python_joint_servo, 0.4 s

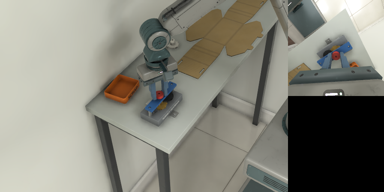R joints 16 30 61 106 -30 62 -97, 464 233 80, 0 0 -100, 45 89 0, 27. Torso joints 370. Camera -96 917 961, 48 -52 -71, -79 -61 -8
arm.servo_j([0.279, 0.522, 1.059, 1.849, -0.521, 1.078, -1.688])
arm.gripper.move(0.027)
torso.move(0.370)

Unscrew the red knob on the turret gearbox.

arm.servo_j([0.365, 0.614, 1.221, 1.847, -0.641, 1.144, -2.296])
arm.gripper.move(0.000)
